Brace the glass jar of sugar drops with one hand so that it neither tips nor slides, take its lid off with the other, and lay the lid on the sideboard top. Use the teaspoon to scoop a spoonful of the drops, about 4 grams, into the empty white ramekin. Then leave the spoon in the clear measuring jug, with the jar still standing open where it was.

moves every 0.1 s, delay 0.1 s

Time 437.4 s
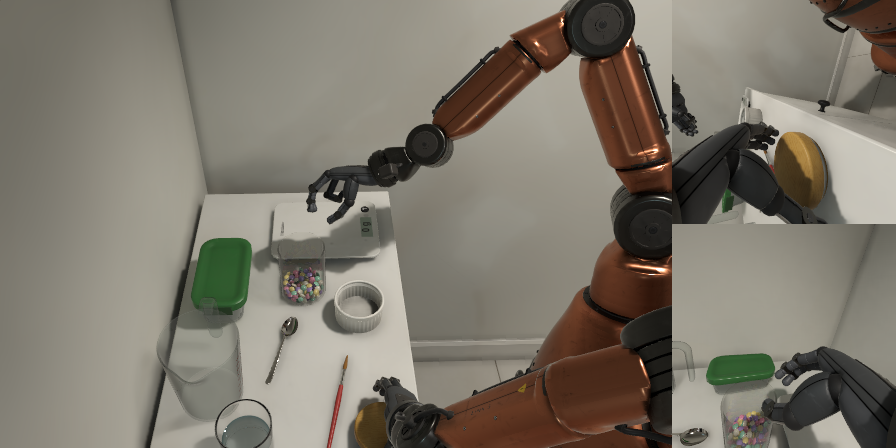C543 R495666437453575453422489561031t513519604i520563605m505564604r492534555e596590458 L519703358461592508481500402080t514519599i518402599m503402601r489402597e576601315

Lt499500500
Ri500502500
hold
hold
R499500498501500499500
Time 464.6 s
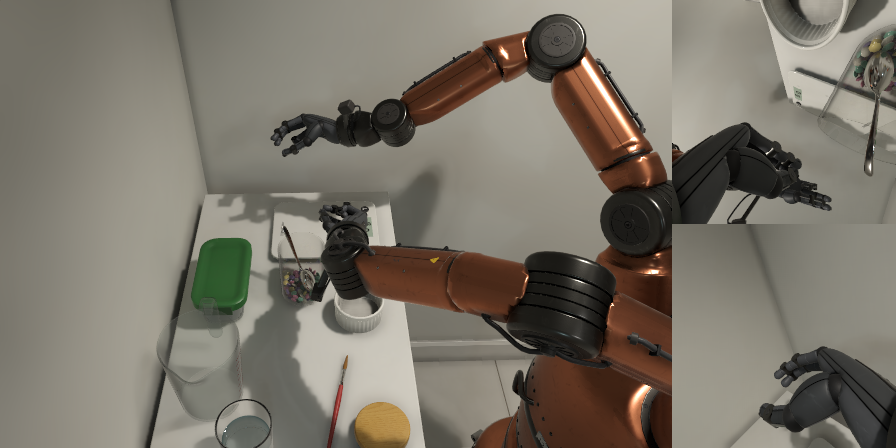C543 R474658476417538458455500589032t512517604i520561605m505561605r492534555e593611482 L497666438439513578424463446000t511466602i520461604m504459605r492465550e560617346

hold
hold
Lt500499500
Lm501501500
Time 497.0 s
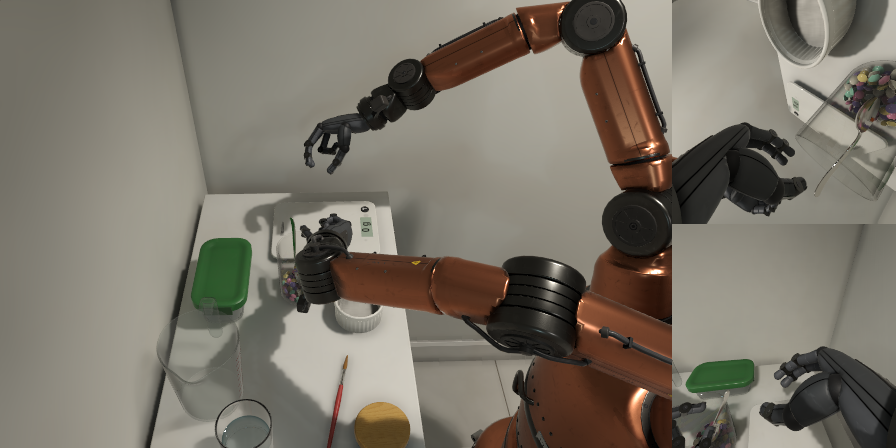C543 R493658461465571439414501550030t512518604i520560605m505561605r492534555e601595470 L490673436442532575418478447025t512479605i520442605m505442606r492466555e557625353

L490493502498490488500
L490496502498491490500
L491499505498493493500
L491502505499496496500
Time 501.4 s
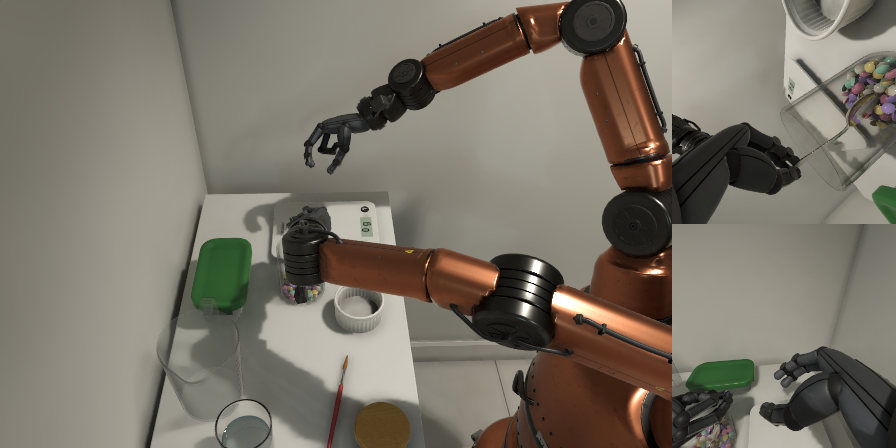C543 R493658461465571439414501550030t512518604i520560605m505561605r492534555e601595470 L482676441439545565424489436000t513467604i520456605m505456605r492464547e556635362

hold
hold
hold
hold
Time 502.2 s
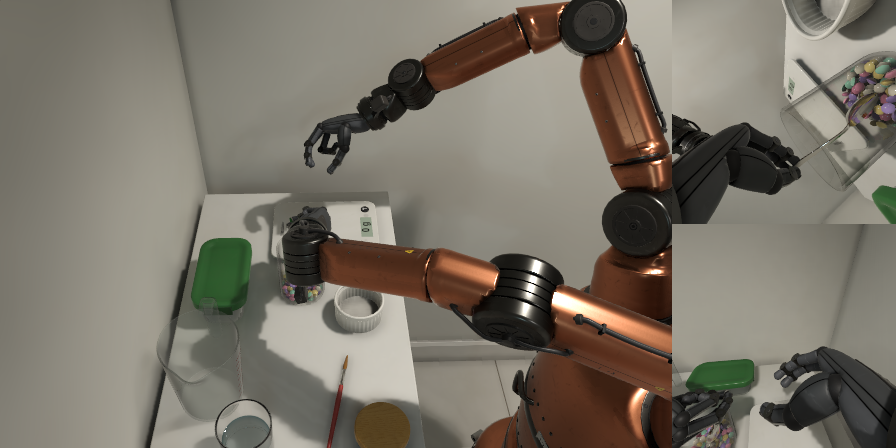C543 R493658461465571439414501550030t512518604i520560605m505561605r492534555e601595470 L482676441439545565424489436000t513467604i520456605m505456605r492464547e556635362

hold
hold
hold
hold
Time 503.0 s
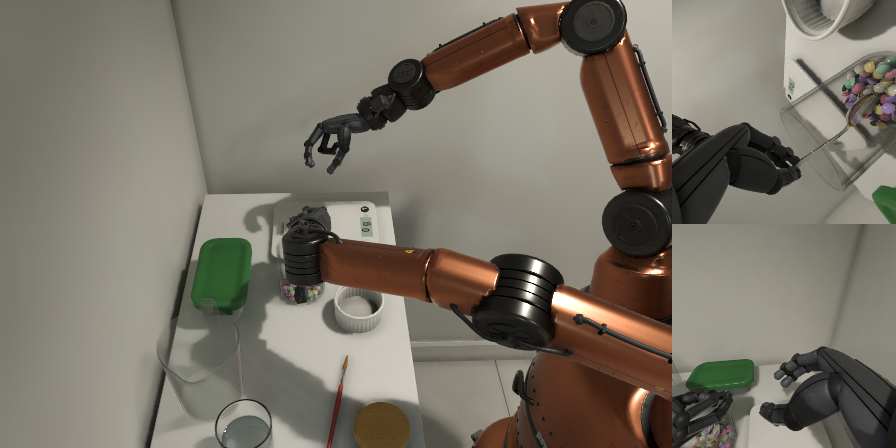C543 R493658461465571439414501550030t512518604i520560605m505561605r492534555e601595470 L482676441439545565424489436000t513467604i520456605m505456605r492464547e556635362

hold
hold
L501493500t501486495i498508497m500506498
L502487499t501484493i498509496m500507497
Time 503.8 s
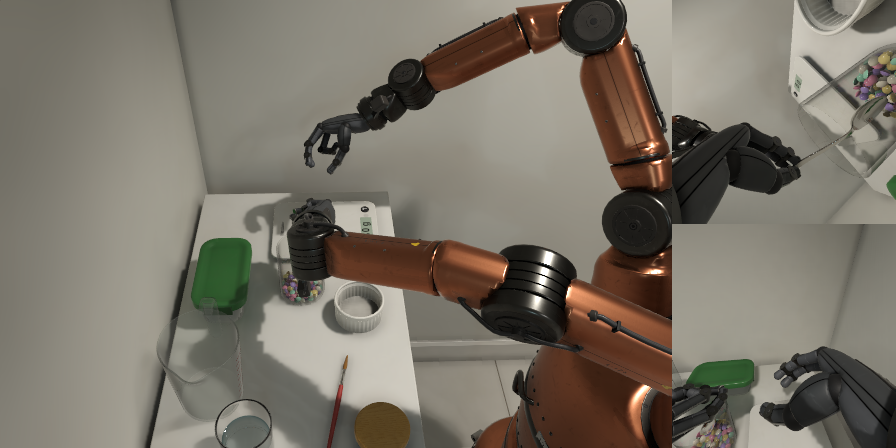C543 R493658461465571439414501550030t512518604i520560605m505561605r492534555e601595470 L485669440437537568424486437000t512466604i521457605m505456605r492464547e558627357

L516496495508504513500e500486472
L516496495508504513500e499491472
L515496495506504512500e499495477
L512497496505504510500e499498482
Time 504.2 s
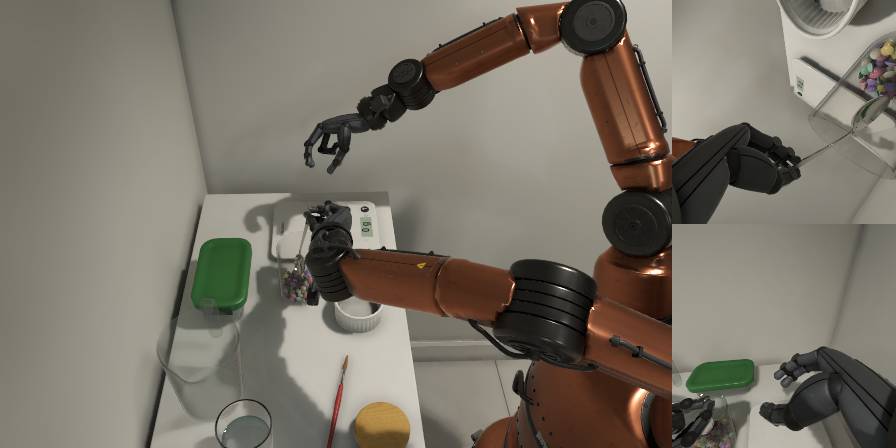C543 R493658461465571439414501550030t512518604i520560605m505561605r492534555e601595470 L492667438436517575424479439000t512466604i521458605m505456605r492464547e558622346

L509498498504503507500e499500488
L505498499503502504500
hold
L501499500
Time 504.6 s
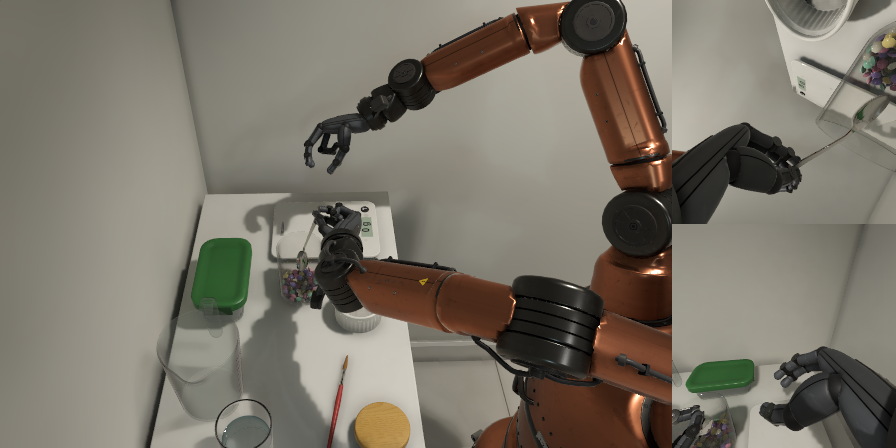C543 R493658461465571439414501550030t512518604i520560605m505561605r492534555e601595470 L494666437437509577423476440000t512466604i521458605m505456605r492464547e557622342

hold
L501500500500500501500t503483493i496509496m499508496
hold
hold
L498505499502500496500
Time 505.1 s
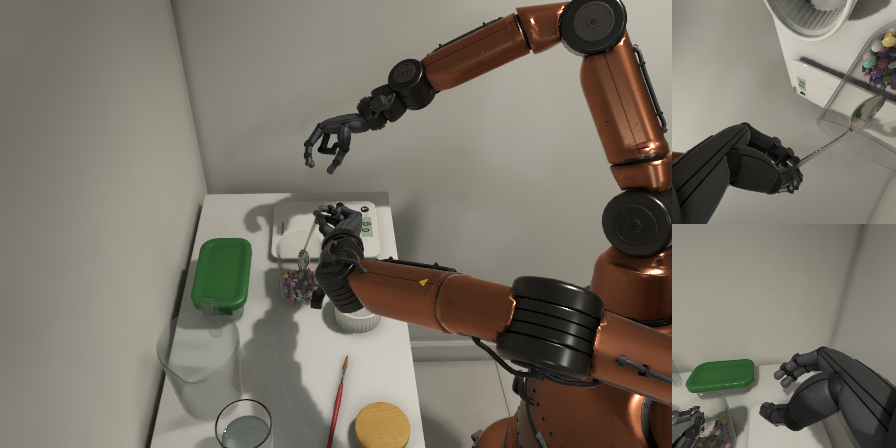C543 R493658461465571439414501550030t512518604i520560605m505561605r492534555e601595470 L494666437437508577424475440000t512466604i519457605m505456605r492464547e557622342

L495510499504500492500
L494512499505500490500
L494513500505500490500
L494513499504500491500
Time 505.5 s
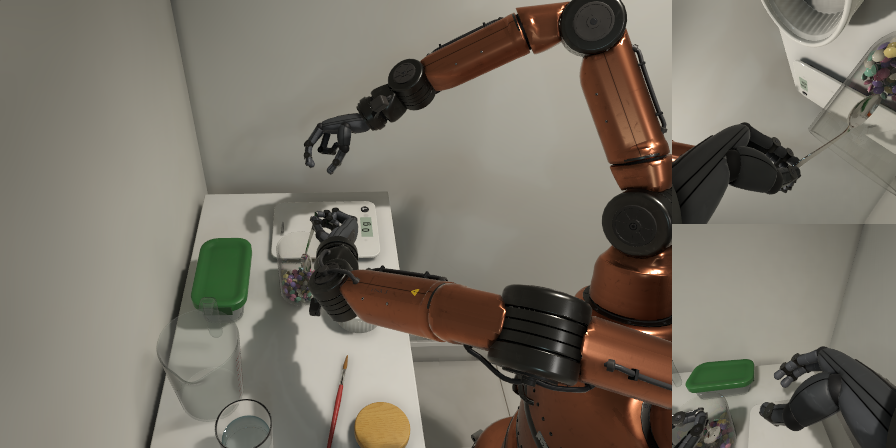C543 R493658461465571439414501550030t512518604i520560605m505561605r492534555e601595470 L492670437438511578421488439000t512466604i519457605m505456605r492464547e555629343

L494511498503501492500
L493507497
L493504495499500501500
L492503494497500504500
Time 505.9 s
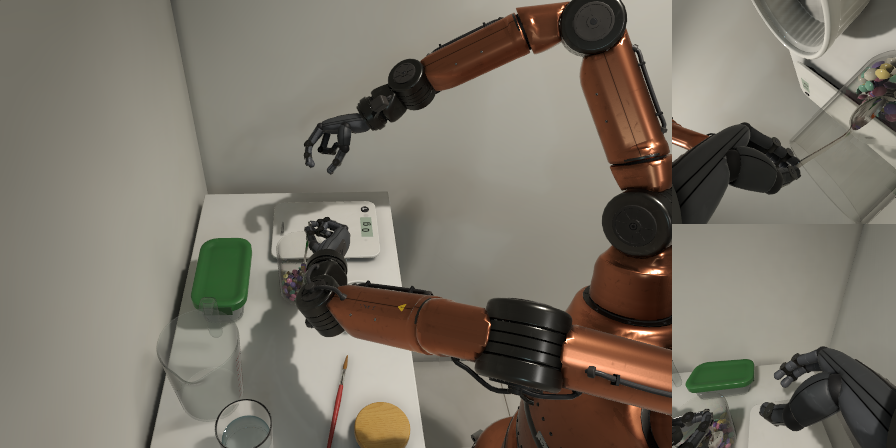C543 R493658461465571439414501550030t512518604i520560605m505561605r492534555e601595470 L489675436440514579420497440000t512466604i519457605m505456605r492464547e553634345

L493501494495501506500
L498500498494501508500
L502499502493500510500
L505500504492499510500
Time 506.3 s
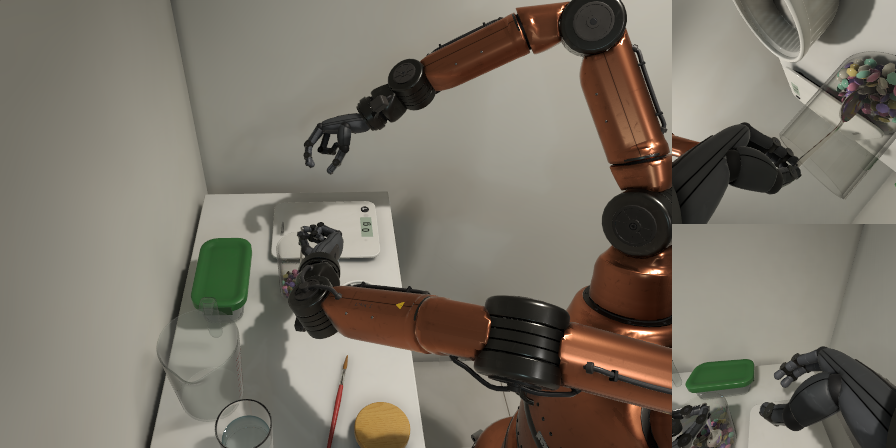C543 R493658461465571439414501550030t512518604i520560605m505561605r492534555e601595470 L487675434439514578421484441000t513467604i519456606m505457605r492464547e554632346

L506499504493500509500
L503499501496500505500
L498499498
L496500497500500499500t500483493i498511495m500505497
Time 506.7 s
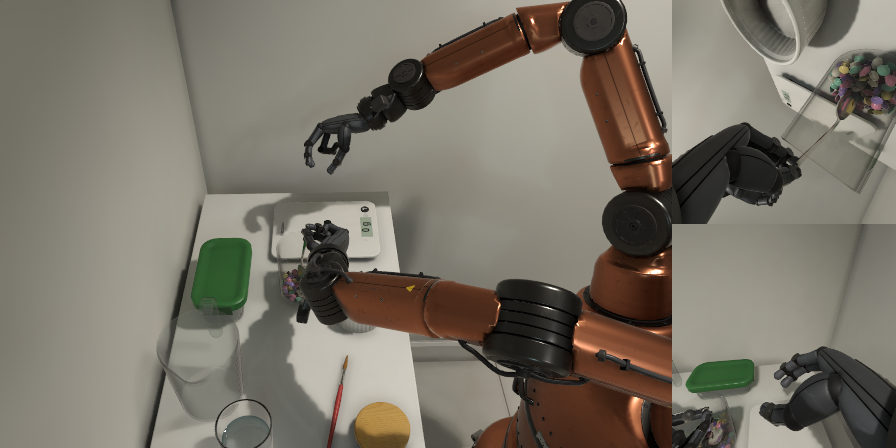C543 R493658461465571439414501550030t512518604i520560605m505561605r492534555e601595470 L489675435438514577423472443000t514467604i519456606m505458605r492464547e555628346

L496499496501500497500
L495499496502500497500
L494499496503500497500
L495499496503500497500
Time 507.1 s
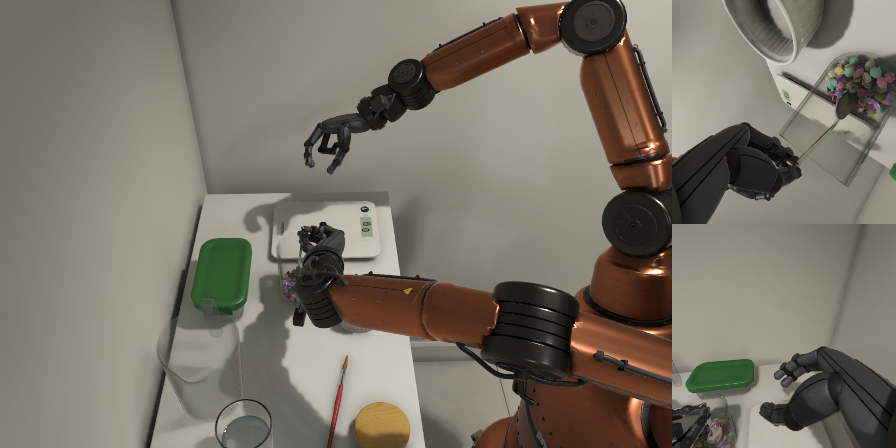C543 R493658461465571439414501550030t512518604i520560605m505561605r492534555e601595470 L487675434438515577422476442000t513467604i520456606m506458605r492464547e554631347

L496500496502500498500
L496500496502500498500
L496500496502500498500
L496500497502500498500
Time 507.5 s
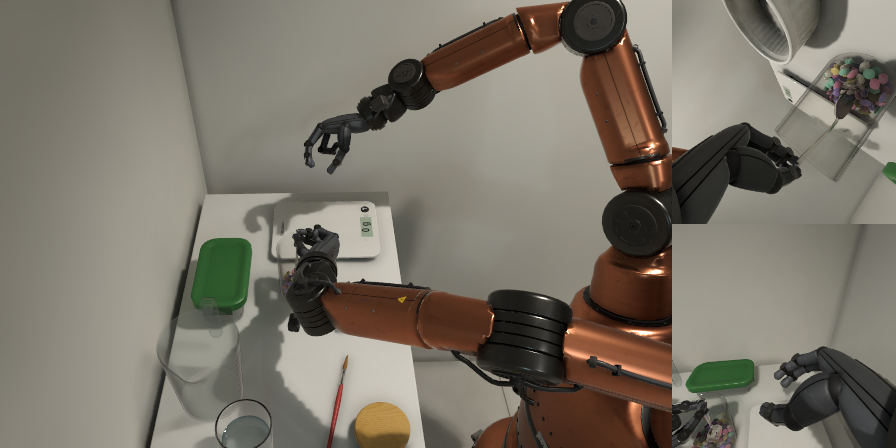C543 R493658461465571439414501550030t512518604i520560605m505561605r492534555e601595470 L485675432439514578421481441000t513467604i520456606m506458605r492464547e554633346

L496501497502500498500
L496501497502500498500
L496500496501500498500
L495500496501500498500
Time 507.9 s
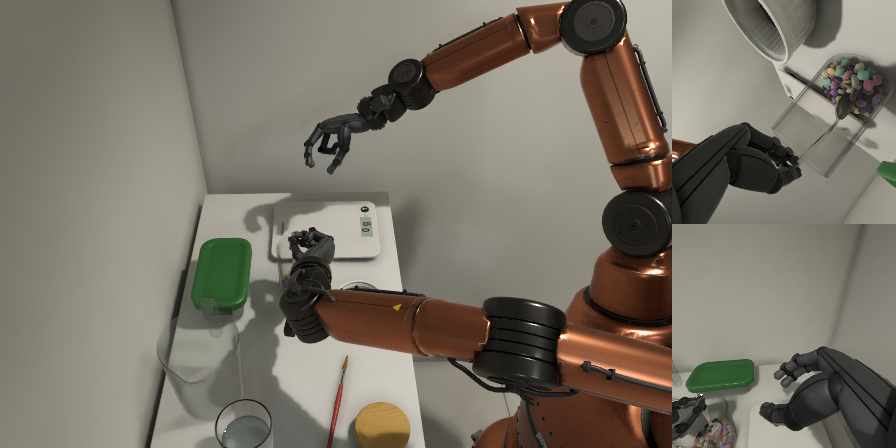C543 R493658461465571439414501550030t512518604i520560605m505561605r492534555e601595470 L483676431439514578421485441000t513467604i520456606m506458605r492464547e553636346

L496501497502500498500
L498501498
Lt499483493m499504498
hold
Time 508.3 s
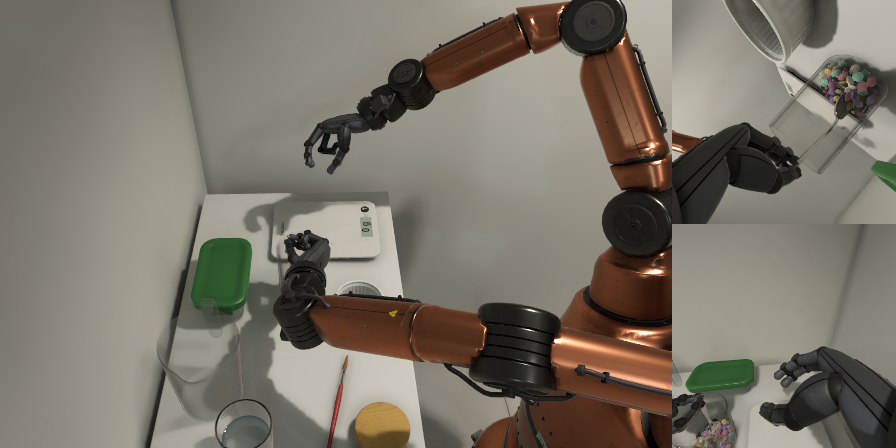C543 R493658461465571439414501550030t512518604i520560605m505561605r492534555e601595470 L481676430440514578420488441000t513467604i520456606m506458604r492464547e552638346

hold
hold
hold
hold
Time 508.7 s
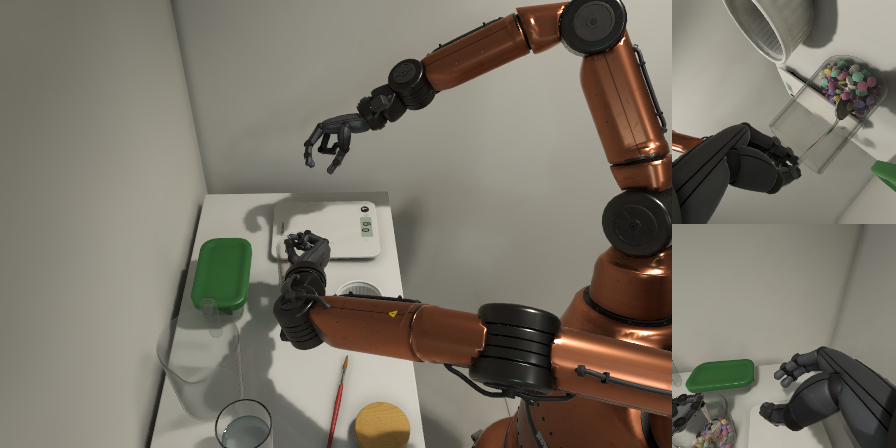C543 R493658461465571439414501550030t512518604i520560605m505561605r492534555e601595470 L482676430440514578420488441000t513466604i520455606m505458605r492464547e552638346

hold
hold
hold
hold
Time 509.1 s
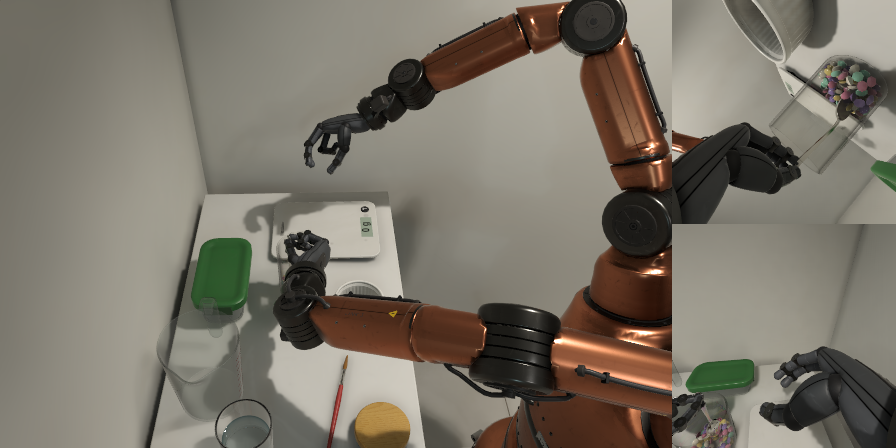C543 R493658461465571439414501550030t512518604i520560605m505561605r492534555e601595470 L482676430440514578420488441000t513466604i520455606m505458605r492464547e552638346

hold
hold
hold
hold
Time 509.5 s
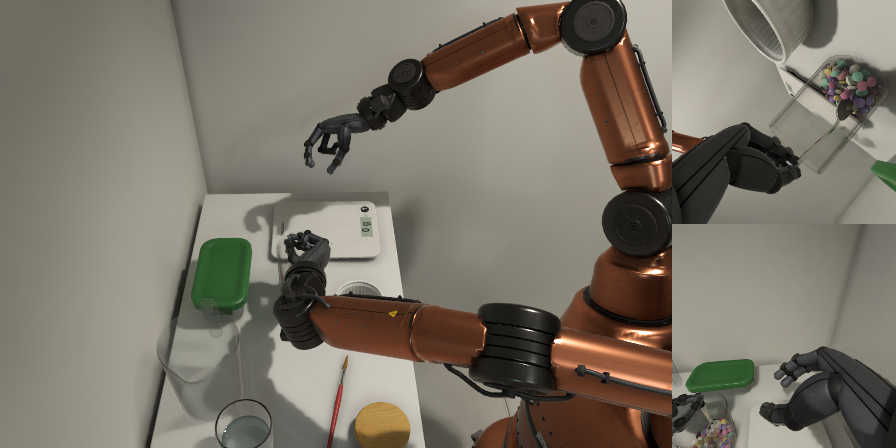C543 R493658461465571439414501550030t512518604i520560605m505561605r492534555e601595470 L482676430440514578420488441000t513466604i520455606m505457605r492464547e552638346

hold
hold
hold
hold
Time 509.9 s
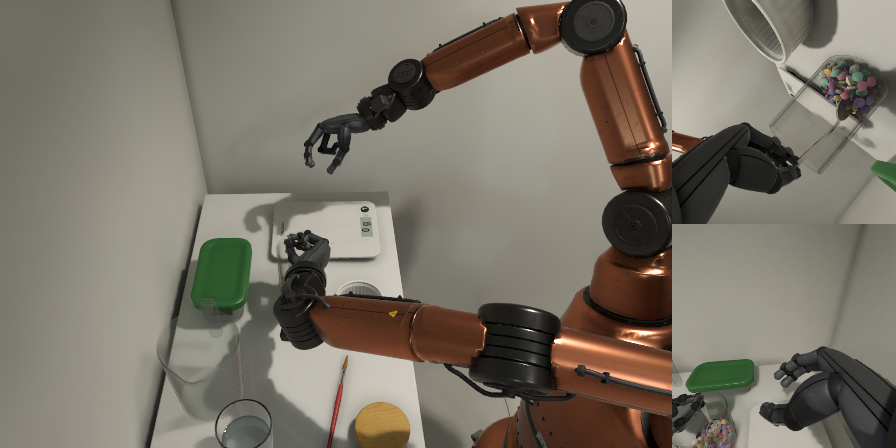C543 R493658461465571439414501550030t512518604i520560605m505561605r492534555e601595470 L482676430440514578420488441000t513466604i520455606m505457605r492464547e552638346

hold
hold
hold
hold
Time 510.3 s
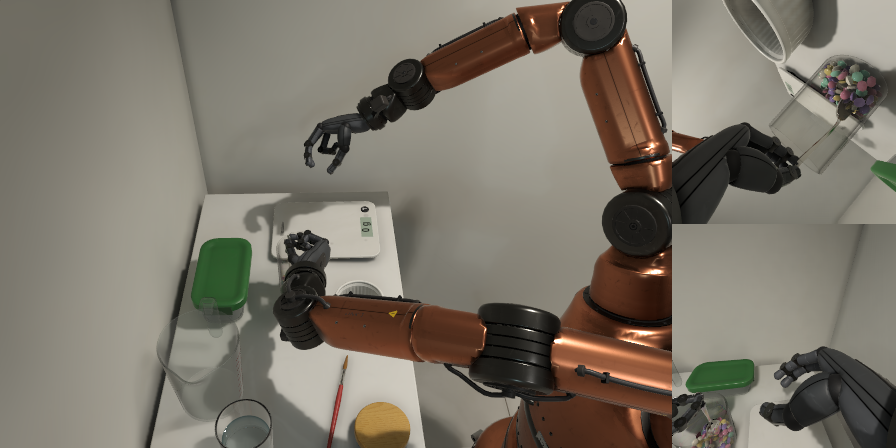C543 R493658461465571439414501550030t512518604i520560605m505561605r492534555e601595470 L482676430440514578420488441000t513466604i520455606m505457605r492464547e552638346

hold
hold
hold
Lt499484493i497512494
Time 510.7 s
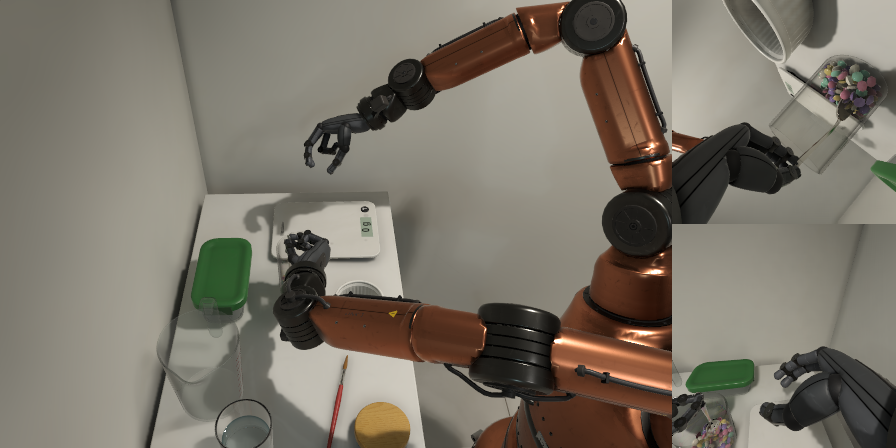C543 R493658461465571439414501550030t512518604i520560605m505561605r492534555e601595470 L482676430440514578420488441000t513466604i520455606m505457605r492464547e552638346

hold
hold
hold
hold
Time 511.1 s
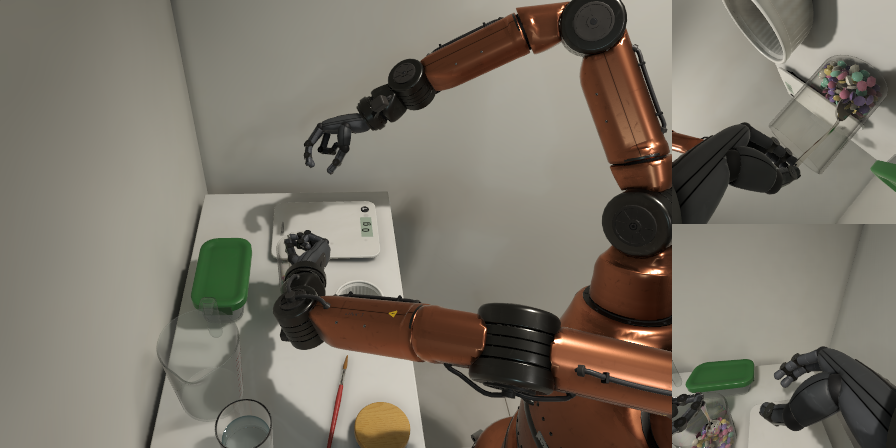C543 R493658461465571439414501550030t512518604i520560605m505561605r492534555e601595470 L482676430440514578420488441000t512466604i517455605m505457605r492464547e552638346

L502499500498501502500
L504498501496501505500
L505498501495501506500
L505498501496501505500
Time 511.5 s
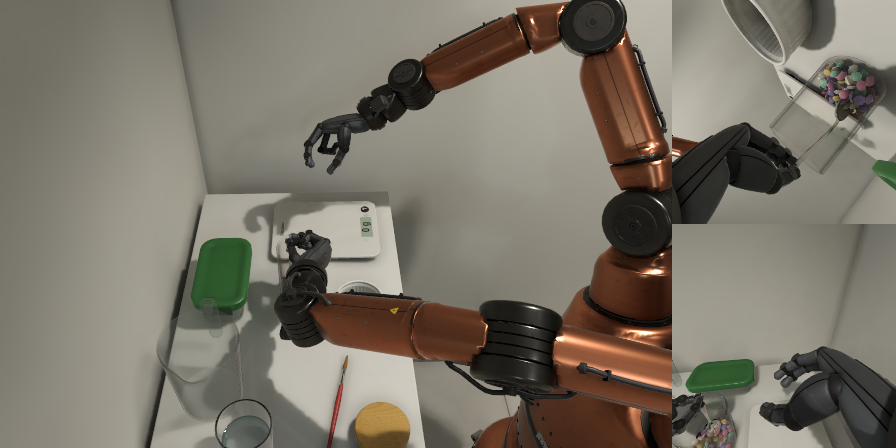C543 R493658461465571439414501550030t512518604i520560605m505561605r492534555e601595470 L483675430440514579420482442000t512466604i517455605m505457605r492464547e553635346

L506498501496501505500
L506498501495501506500
L506498501495501506500
L505498501496501506500t499484494
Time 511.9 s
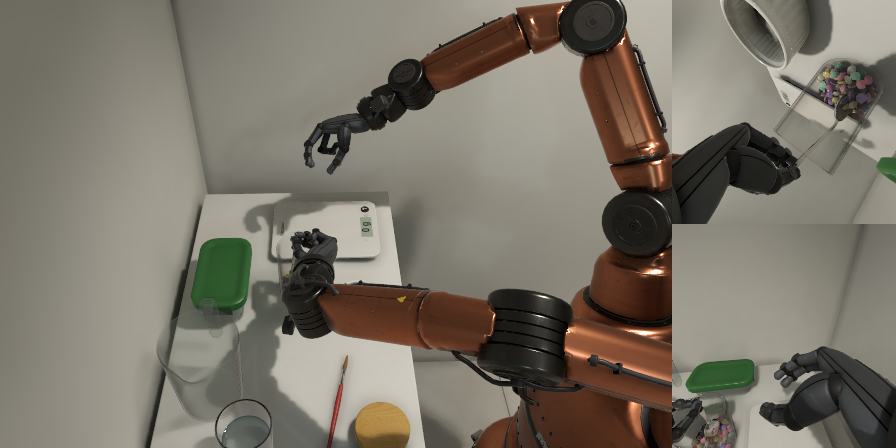C543 R493658461465571439414501550030t512518604i520560605m505561605r492534555e601595470 L485675431440514579421472445000t512466604i517455605m505457605r492464547e555630346

L505498501496501505500
L505498501495501505500
L506499502495501505500
L505499503496500506500
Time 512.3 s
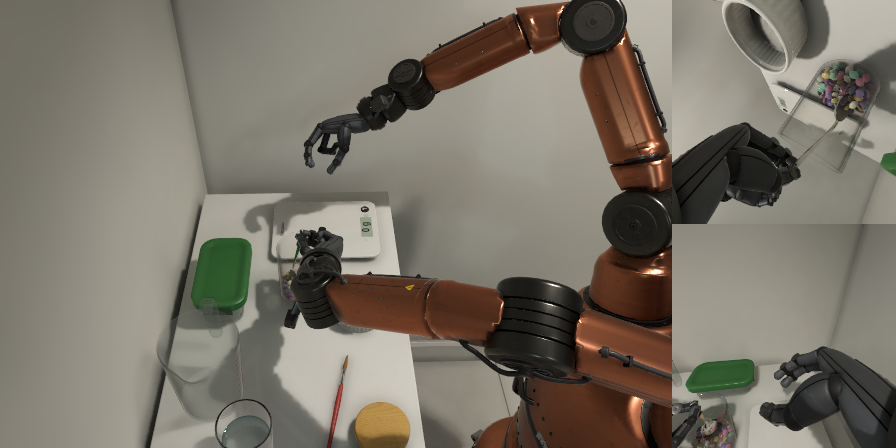C543 R493658461465571439414501550030t512518604i520560605m505561605r492534555e601595470 L487675431440515579423462448000t512466604i517455605m505457605r492464547e556626347

L505500504496500506500
L506500504496500505500
L506500504496500505500
L506501504496500505500
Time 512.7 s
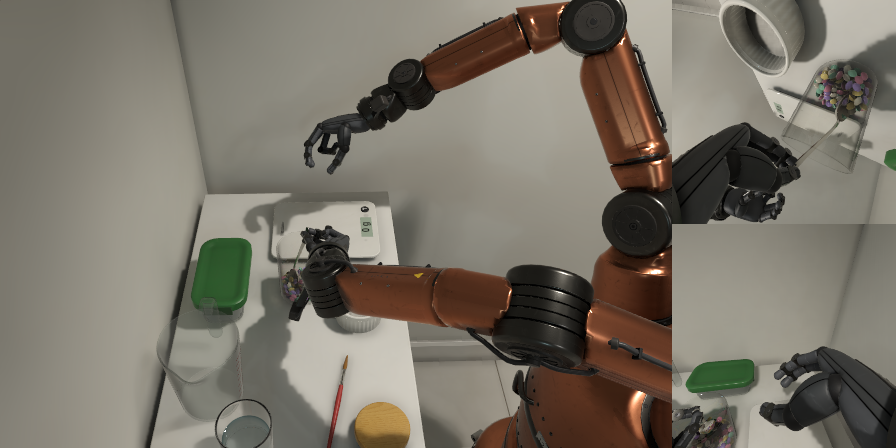C543 R493658461465571439414501550030t512518604i520560605m505561605r492534555e601595470 L490675433439514578427453451000t512466604i517455605m505457605r492464547e558622347

L505501504495500505500
L505500504495500505500
L506500504496500505500t498484493i500512495
L506500504496500505500
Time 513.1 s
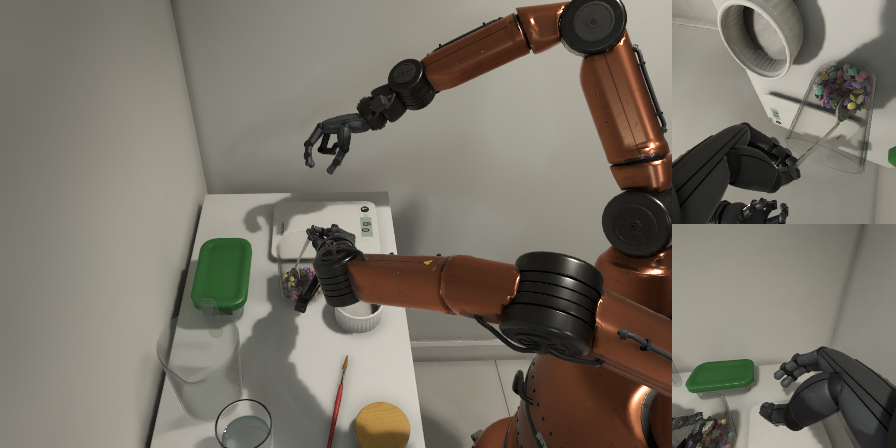C543 R493658461465571439414501550030t512518604i520560605m505561605r492534555e601595470 L492675435438515577431444455000t512466604i517456605m505457605r492464547e560619349

L505499504496500506500
L505498504495500506500i497510496
L507497505495500506500
L507496505494500507500
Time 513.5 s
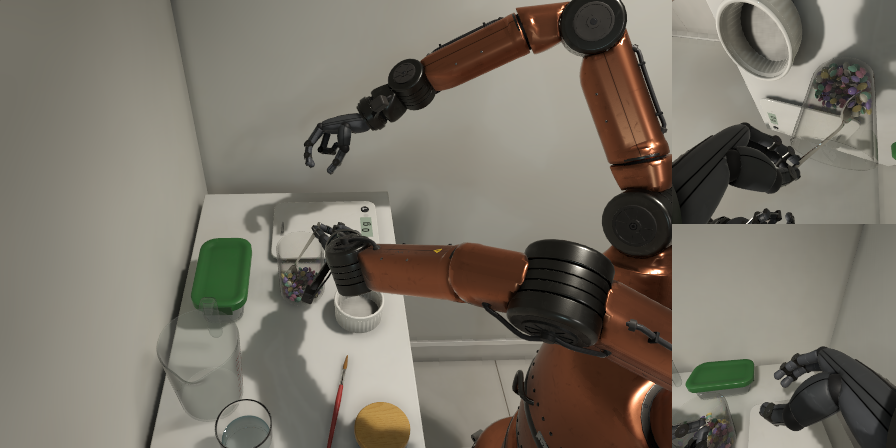C543 R493658461465571439414501550030t512518604i520560605m505561605r492534555e601595470 L494675437436515576436436459000t511467604i521456605m505457605r492464547e562615350

L506495504495500507500
L505496503496500505500t500484493
L503497502498500503500
hold
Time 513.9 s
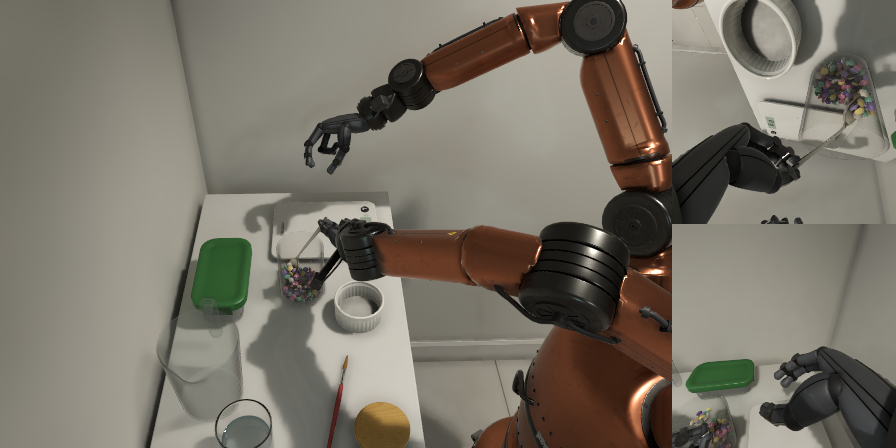C543 R493658461465571439414501550030t512518604i520560605m505561605r492534555e601595470 L497673438435514575442428463000t511466604i521456605m505457605r492464547e565612352

hold
hold
hold
hold
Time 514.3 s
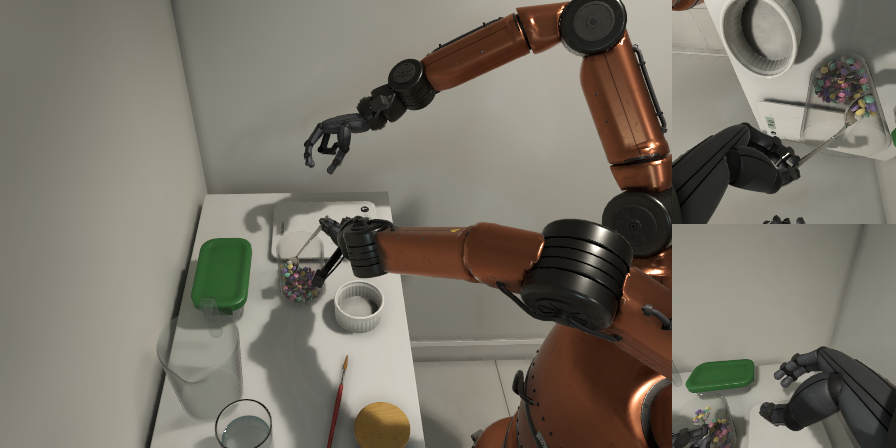C543 R493658461465571439414501550030t512518604i520560605m505561605r492534555e601595470 L497673438435514575442427463000t511466604i521456605m505457605r492464547e565612352

hold
hold
Lt501484493
hold
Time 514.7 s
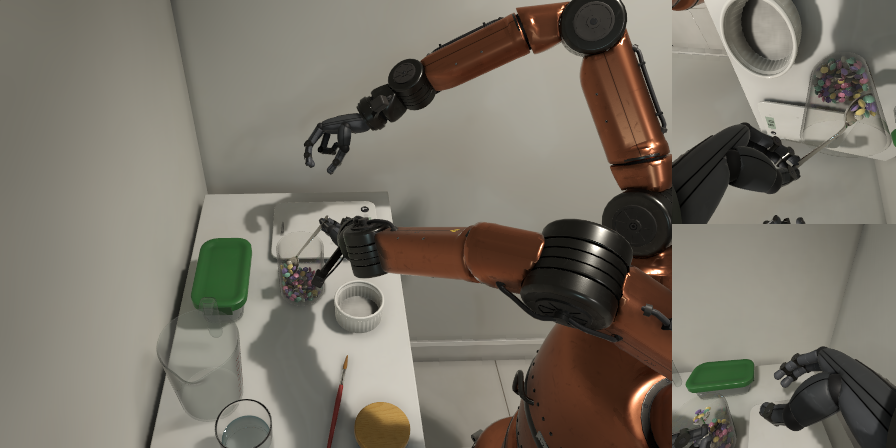C543 R493658461465571439414501550030t512518604i520560605m505561605r492534555e601595470 L497673438435514575442427463000t511466604i521456605m505457605r492464547e565612352

hold
hold
hold
Lt502484493i496511495
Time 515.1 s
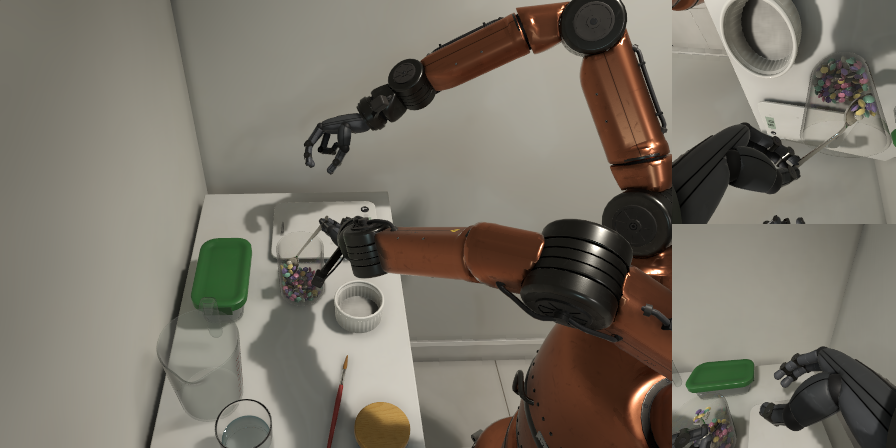C543 R493658461465571439414501550030t512518604i520560605m505561605r492534555e601595470 L497673438435514575442427463000t512466604i521456605m505457605r492464547e565612352

hold
L501500501500499502500
L503500502500498505500
L504500503501497508500
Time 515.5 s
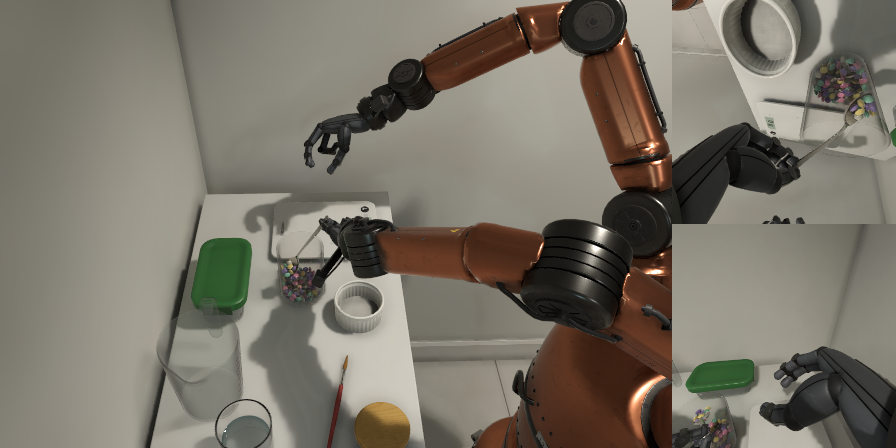C543 R493658461465571439414501550030t512518604i520560605m505561605r492534555e601595470 L497673439434512574444426463000t512466604i519456605m505457605r492464547e565612351

L505500503501496509500
L505501503500496509500
L506501504500496509500
L506501504499496509500
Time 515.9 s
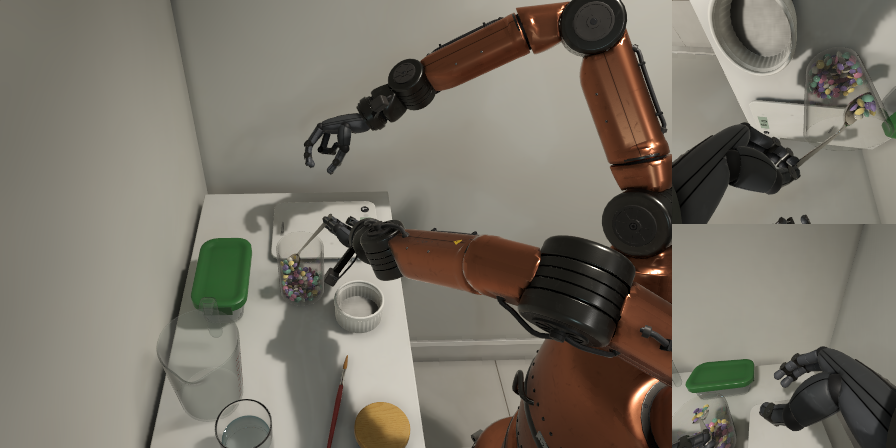C543 R493658461465571439414501550030t512518604i520560605m505561605r492534555e601595470 L499673440429503570457420459000t512466604i519456605m505457605r492464547e561615343

L506500504498497510500
L506499505497499510500e491517489
L506499505495500509500e498505500
L508500506494500508500
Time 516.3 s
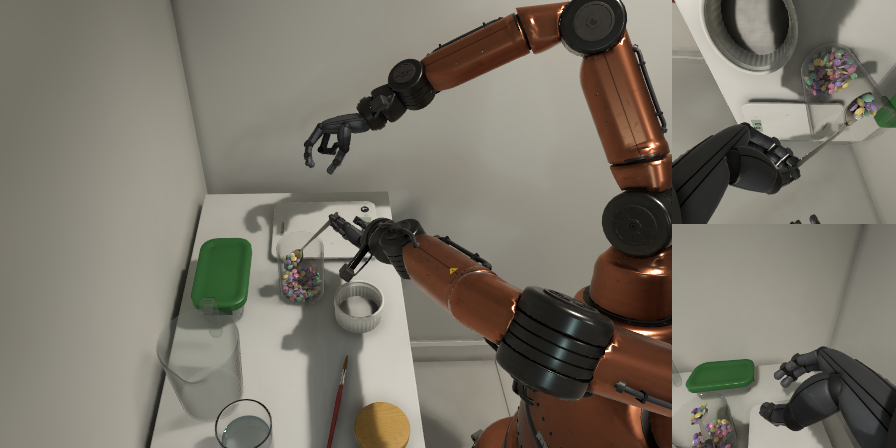C543 R493658461465571439414501550030t512518604i520560605m505561605r492534555e601595470 L501673442427495568470413461000t512466604i519456605m505457605r492464547e557622338

L508501505494500508500
L506500504495500507500
L505500503496500505500
L503500502497500503500
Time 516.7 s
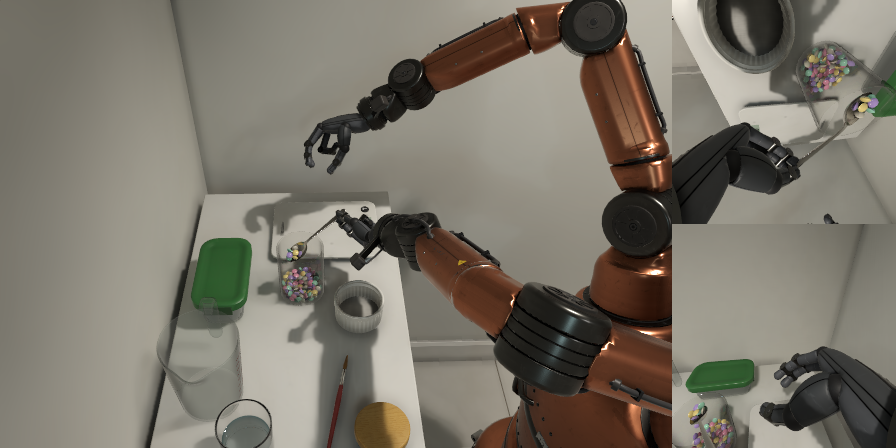C543 R493658461465571439414501550030t512518604i520560605m505561605r492534555e601595470 L504673444428492569480407469000t512466604i519456605m505457605r492464547e557622340

hold
L500499500
hold
hold
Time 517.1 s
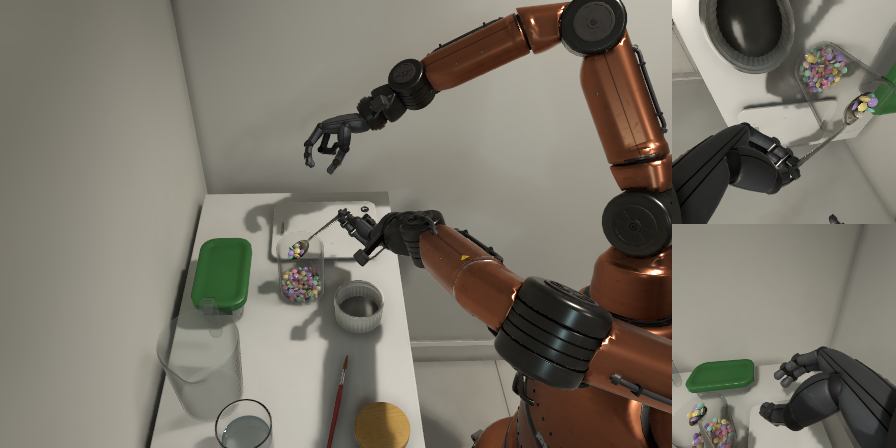C543 R493658461465571439414501550030t512518604i520560605m505561605r492534555e601595470 L504673444428493569482406471000t512466604i519456605m505457605r492464547e558622341

hold
hold
hold
hold
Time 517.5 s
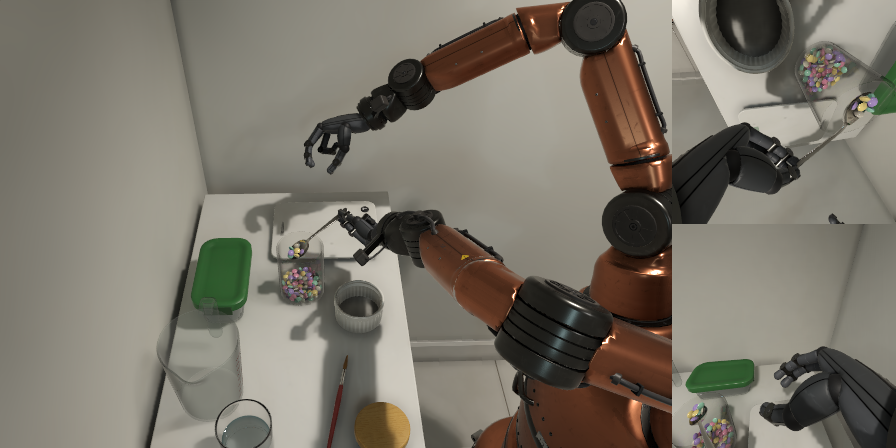C543 R493658461465571439414501550030t512518604i520560605m505561605r492534555e601595470 L504673444428493569482406470000t512466604i519456605m505457605r492464547e558622341

L500499500499500498500
L501499500498501496500m500506497
L501498500498502495500
L501498500499502495500
